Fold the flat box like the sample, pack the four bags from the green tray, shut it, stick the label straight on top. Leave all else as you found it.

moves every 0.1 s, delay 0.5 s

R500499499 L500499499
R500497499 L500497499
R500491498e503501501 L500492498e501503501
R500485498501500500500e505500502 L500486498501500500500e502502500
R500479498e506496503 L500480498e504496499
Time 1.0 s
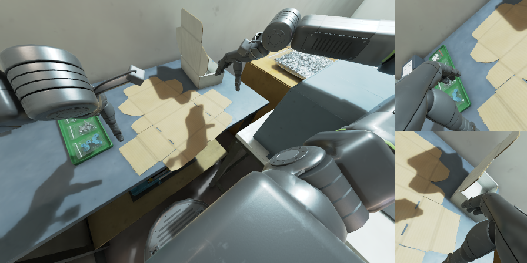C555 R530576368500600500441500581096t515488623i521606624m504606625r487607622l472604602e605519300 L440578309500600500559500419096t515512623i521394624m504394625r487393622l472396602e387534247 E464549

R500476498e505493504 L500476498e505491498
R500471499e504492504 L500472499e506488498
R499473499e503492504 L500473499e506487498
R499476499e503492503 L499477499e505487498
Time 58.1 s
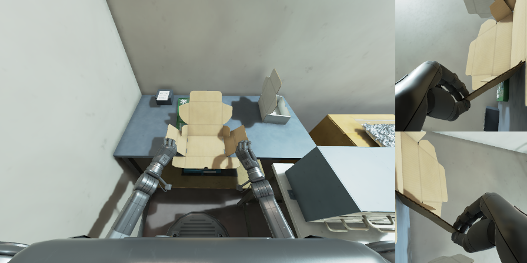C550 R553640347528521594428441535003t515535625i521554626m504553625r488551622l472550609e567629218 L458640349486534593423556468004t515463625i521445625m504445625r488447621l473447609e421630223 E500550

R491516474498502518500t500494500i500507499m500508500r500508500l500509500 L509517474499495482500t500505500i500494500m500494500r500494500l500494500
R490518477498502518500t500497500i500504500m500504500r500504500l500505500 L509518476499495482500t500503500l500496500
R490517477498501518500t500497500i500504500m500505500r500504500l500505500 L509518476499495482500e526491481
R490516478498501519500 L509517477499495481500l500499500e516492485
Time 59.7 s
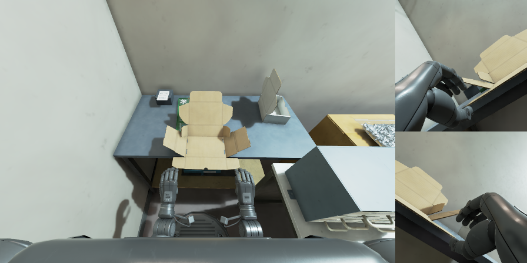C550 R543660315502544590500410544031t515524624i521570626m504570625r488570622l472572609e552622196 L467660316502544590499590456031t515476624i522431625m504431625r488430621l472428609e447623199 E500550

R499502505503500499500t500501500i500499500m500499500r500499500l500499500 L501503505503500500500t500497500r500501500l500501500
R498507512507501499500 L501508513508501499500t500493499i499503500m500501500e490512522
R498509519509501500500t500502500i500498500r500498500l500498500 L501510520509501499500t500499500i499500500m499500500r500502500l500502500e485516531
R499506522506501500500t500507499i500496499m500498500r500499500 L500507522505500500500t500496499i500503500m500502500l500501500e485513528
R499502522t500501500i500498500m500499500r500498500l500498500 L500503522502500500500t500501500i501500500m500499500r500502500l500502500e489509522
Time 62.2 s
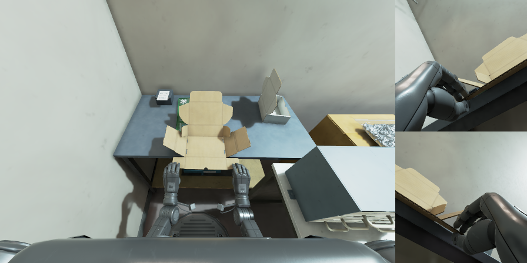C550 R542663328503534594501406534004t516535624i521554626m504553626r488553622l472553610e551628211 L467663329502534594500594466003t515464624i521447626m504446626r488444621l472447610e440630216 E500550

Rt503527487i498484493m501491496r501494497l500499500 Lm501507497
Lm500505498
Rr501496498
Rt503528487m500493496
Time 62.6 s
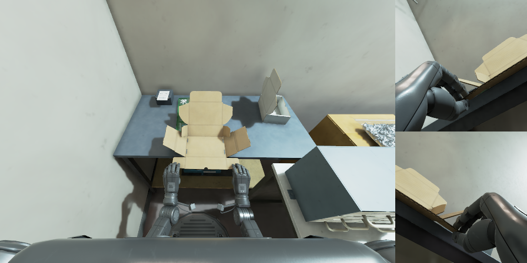C550 R543663328503534594500406534000t515538624i521552625m504551625r487549622l472550610e551628211 L467663329502534594500594466000t516461623i522447625m504447624r488449622l472450610e440630216 E500550

R498499501500499499500 L501500501500500502500
R497498501500499492500 L502498501500500508500i494517492m500506497
R496495502499500485500 L503496501500500515500
R496494501499500481500 L504494501500500519500
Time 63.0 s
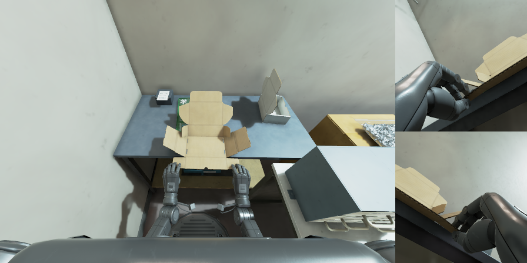C550 R543663328503534594500406534000t516537624i524550625m505550625r487548621l472549610e551628211 L467663329502534594500594466000t517461624i526448625m504448624r488450621l472451610e440630216 E500550

R496494501499500481500 L503494500500500519500
R496495500499500481500 L503494500499500519500
R496495500499500481500t502529486i495484492r500498499 L504494501500500519500
R495495501499500480500 L505494501500500519500
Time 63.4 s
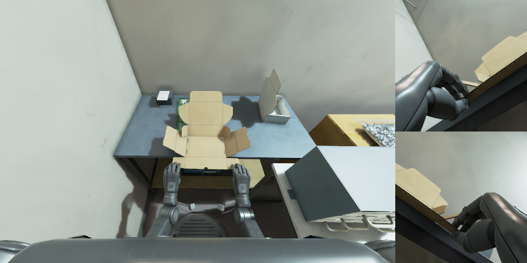C550 R542662328506534594491406534000t517537624i525551625m504550625r488548621l472549610e552628210 L468663329498533594490594467000t515461623i519447625m504448624r488451621l472451610e440630215 E500550

R494496501499500480500 L506495500500500519500
R494496501499500480500 L506495500500500520500t506472487
R494496500499500481500 L506496501500500519500
R493495500500500481500 L506496501500500519500
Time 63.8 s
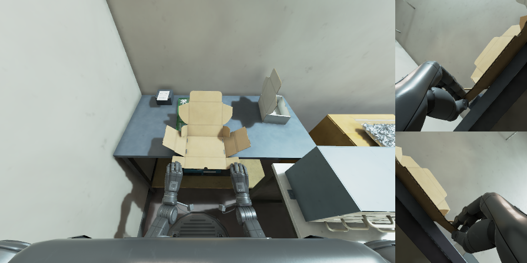C550 R542660328516531594466413535000t517537624i523551625m504550624r488547621l472549610e552627208 L468660329489531594464587467000t513461623i517447625m504449624r488451621l472451610e440629213 E500550

R493496501500500481500 L506496501500500519500
R492497501499500481500 L507497500500500519500
R492497501499500481500 L507498500500500519500
R492497501499500481500 L507498500500500519500e500499497
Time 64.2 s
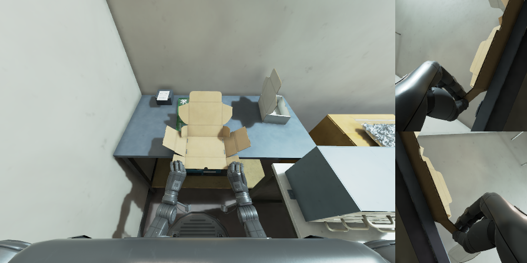C550 R540658328524527593443427536000t515538624i520551625m504549624r488546621l472549610e552627206 L470658329481527594441574467000t513461624i517448625m504449624r488452621l472451610e440628211 E500550

R492497501499500481500i500485493m500494497 L507498501500500519500t507471486i502516493m501504498r500501499e498499498
R492498500499500481500 L508498500500500519500e501499498
R492498501500500481500 L508499500500500519500e504499497
R491499501500500481500 L507502500500500519500i494514494e503499498
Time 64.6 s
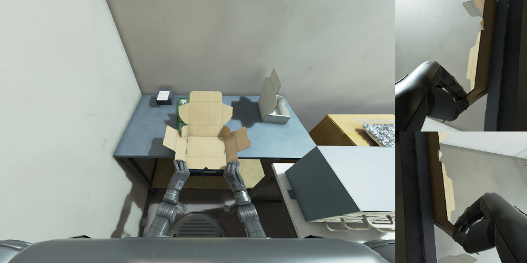C550 R538656328531520593425445536000t515537624i520551625m504550624r488547621l472549610e551626205 L472656329474520595423555467000t513462624i517448625m504449624r488451621l472451610e442628209 E500550

R491499501499500481500 L507503500499500519500e503499498
R491499501499500481500 L507502501499500519500e504499498
R492499501499500482500 L507501501499500518500i496515492r500501499e506499498
R494499501500500489500 L505501501500500512500e505499498
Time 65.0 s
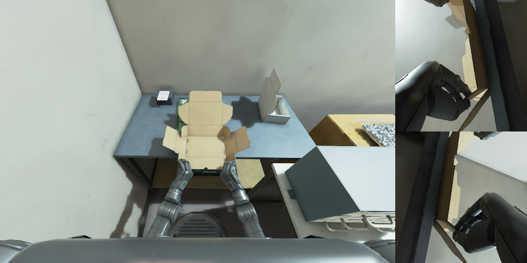C550 R536655328535511593412468536000t515537624i517551625m503550624r488547621l472549610e550626204 L475655330470511595411532468000t517463624i527450625m505449624r488450621l472451610e441627209 E500550

R497499501500500496500r500500501 Le504499498
hold
hold
Rr500498499
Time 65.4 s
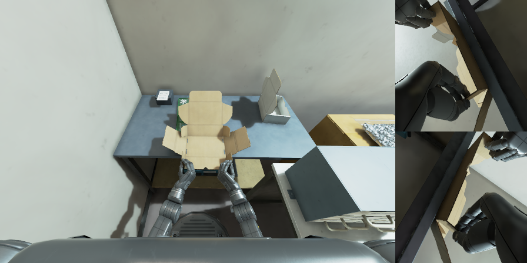C550 R533655328536502593407494536000t515537624i517551625m503550624r488547621l472549610e549625203 L477655329469502595405507468000t516462624i522449625m505448624r488450621l472451610e442627208 E500550

L501500500499501499500t503484494i500508497m500502499r500501500
L502500499499504499500t499500500i500501500m500501500r500501500
L503500499500507499500t500501500i500499500m500499500r500499500l500499500
L503500500500509499500t500501500i500498500m500498500r500498500l500498500
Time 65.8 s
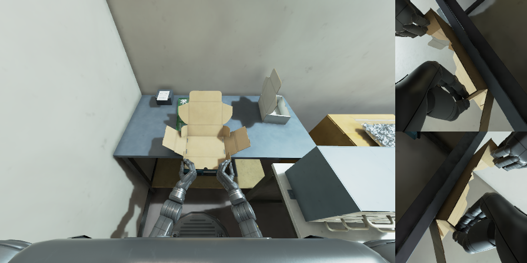C550 R533655328536500593407498536000t515537624i517551625m503550624r487547622l472549610e549625203 L477655329469500595405503469000t515462624i521449625m505448624r488449620l472451610e443627208 E500550

L502500500500509499500t501497499i500499500m500499500r500499500l500499500
L503500500499509500500t501498499i500498500m500499500r500499500l500499500
L505499500496507501500t501502499i500493500m500494500r500492500l500495500
L509498500491505502500t501506499i500488501m500489501r499484501l499485500
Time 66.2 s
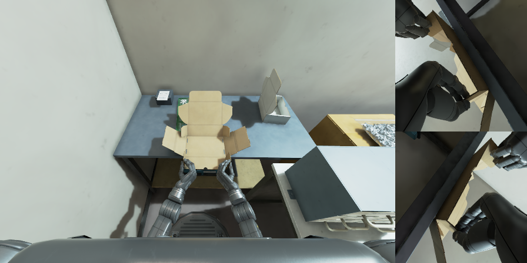C550 R533655328536500593407498536000t515537624i517551625m503550624r487547621l472549610e549625203 L478655329474501597403503474002t514466625i521449625m505448625r488449621l473450610e438628209 E500550

L513498500487503502500t501501499i500493501m500493501r500491500l500488500
L515497501483501503500t501505499i500492500m500492500r500492500l500488500
Rt503529486i502484493r501500500 L512492501482500504500t501502499m500495500r501498500l500493500
L506483501481500504500t501504499i500493500m500493500r500495500l500493500e503502508
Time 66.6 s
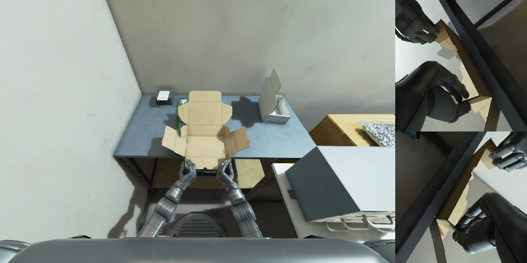C550 R533655328536501593407497536000t515537624i517551625m503549624r487547621l472549610e549625203 L480655329486503599401502486008t514469625i521446625m505446624r488446621l473448609e427628213 E500550

L500477502482500504500e500503514
Ri496487493m501495498 L498474502482500504500t500503500i500496500m500496500r500496500l500496500e496505523
L499477504481500504500t500504500i500496500m500496500r500496500l500496500e494506533
L501481507481500502500t500502501e495505541
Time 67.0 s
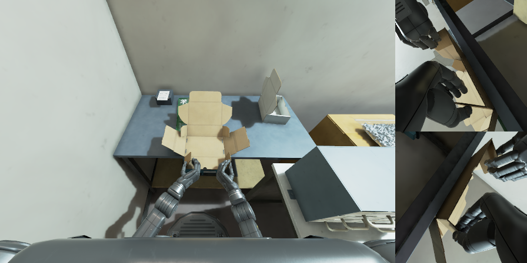C550 R533655328536501593407497536000t515537624i519551625m503549624r487547621l472549610e549625203 L486654329488524596401495488026t515476624i521435625m504435625r487433621l472433610e427629216 E500550

Rt501528487i501482492r500497499 L504487513482499498500i500497500m500497500r500497500l500497500e497503546
L508494518483498494500t500499501e499501548
L511498522483498492500t499500500i500498500m500498500r500498500l500498500e500498549
L512499524483498492500t500501500e500495548
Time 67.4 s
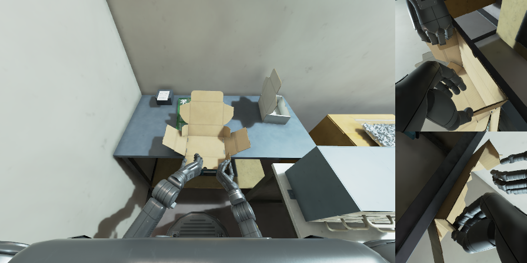C550 R533655328536501593407497536000t516538623i518552625m503549625r488547621l472549610e549625203 L486645329486547587401487491036t515480623i521429625m504429625r488429621l473427610e425631225 E500550

Rt499528486i498484492 L512499524484497492500t500502500i500498500m500498500r500498500l500498500e501492546
L511499524484497491500e500491543
L511499523484498491500t500502500i500498500m500498500r500498500l500498500e500489541
Ri502482492r501499499 L511500524484498491500e500486540
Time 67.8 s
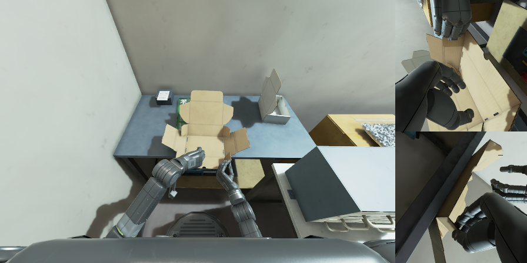C550 R532655328536501593407497536000t517538624i522552625m503549625r488545621l472549610e548625203 L489643335488568572401491492039t515480624i521426625m504426625r487426621l473424610e425631245 E500550

L511502522483497492500t500502500i500498500m500498500r500498500l500498500e501485537
L509507520483496494500e502485533
Rt499528486i499483492 L507513516483495497500t500502500i500498500m500498500r500498500l500498500e503485529
L506517513483494498500e504485526
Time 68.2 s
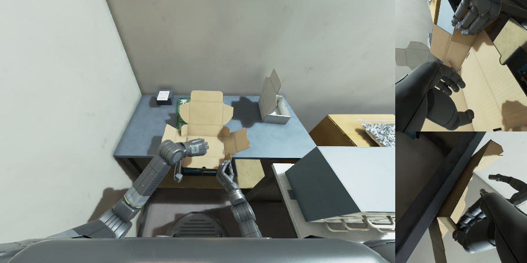C550 R533655328536501593407497536000t515539623i517552625m503549625r488544621l472549610e548625202 L494643343495584554401501489043t515482624i521424625m504424625r487424621l473422610e425628263 E500550

L506519513483494499500t500502500i500498500m500498500r500498500l500498500e506485525
Ri503481491 L506519513483495499500e508485525
L505519511484495499500t500502500i500498500r500498500l500498499e510486521
L503518509487495499500i500499500
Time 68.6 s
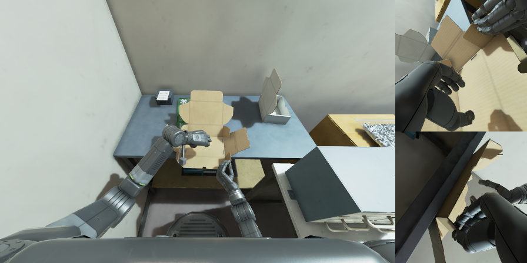C550 R533655327536501593407497536000t516538624i520552625m503549625r489545620l472549610e548625202 L498646350500595532402506483047t515484624i521422625m504422625r487422621l473420610e426621277 E500550

Ri500482492r499500500 L502518506492497499500l500499500
L501518503
L501513500499500500500
Ri497484493m501496498 L500506499
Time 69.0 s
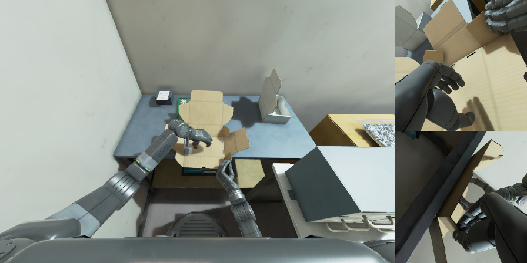C550 R532655327536501593407497536000t515538623i519553625m503549625r489544620l472549610e548625202 L500655355499600508403501474051t515486624i521420625m504420625r487420621l473418609e429615287 E500550

hold
L498506499
Rt497528486i497484492r501498499 Lt500499500
R499499501498501500500 Lm499499500
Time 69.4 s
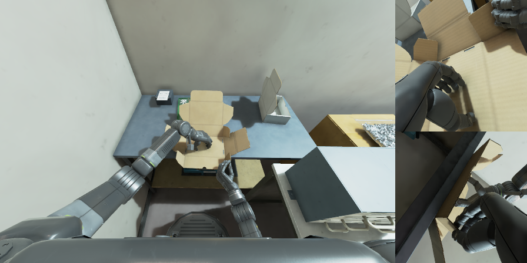C550 R532655328536501593407497536000t517538624i523552625m503549625r488545620l472549610e548625202 L501661356500600500404500471053t515488624i521420625m504420625r487419621l473417609e433614289 E500550

R498496505492503499500 Lt500498500i500499500
R496492508485504499500
R496489511481505500500 Lt501498500
R496489512480506500500 Lm500499501
R496490512480505500500i497486494r500499500e524509528
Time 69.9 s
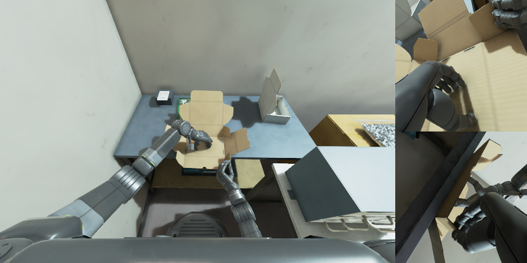C550 R532655328536501593407497536000t517538624i523552625m504550625r488545620l472549610e548625203 L501661356500600500404500471053t515488624i521420625m504420625r487419621l473417609e433614290 E500550

R496490513479504501500e525509537
R497491514479503502500e526508544 Lt501498501i500499501
R498492514480503503500e518506546 Lm501499501
R498493514480503503500 L499506499t502497501
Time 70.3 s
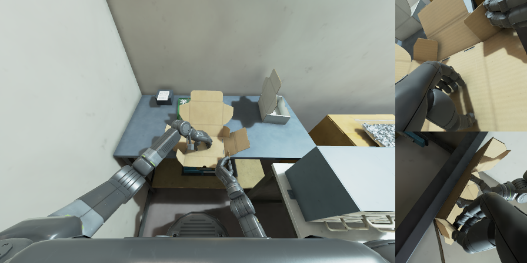C550 R532652331541519589409505541000t517537624i523551625m504549625r488545620l472549610e555626205 L501661356500600500404500471053t514487624i521420625m503420625r487419621l473417609e433614290 E500550

R498494515479502503500 Lt502497500
R498495515479501503500i497488494m500497499r501497499
R499496515479500503500 Li500498500
R498497516479499503500
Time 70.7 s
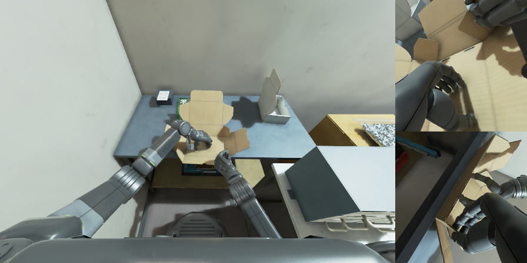C550 R531649335545546576411517542000t516536624i522550625m504550625r488545621l472549610e568629223 L501661356500600500404500471052t514488625i521420626m504420625r487419621l473417609e433614290 E500550

R498498516479499503500i500487494r501496498 Lm500498500
R498498516479498503500
R498499516479498503500 Lt502496499
R498500517480498502500i503486494 Li500497499
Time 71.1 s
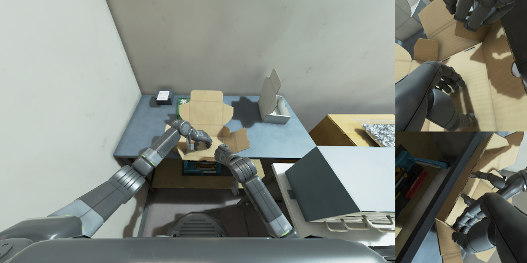C550 R531648339543568560410525536000t515536624i519550625m504550625r488546621l472549610e569630241 L501661356500600500404500471052t515488625i521421626m504420626r487419621l473417609e433614290 E500550

R498501517480498502500e497484544
R498502516480498502500e498482543 Li500497500
R499503516480498502500e499479541 Li500500501
R498504516480498502500e499477540 Lt501498501m499499501
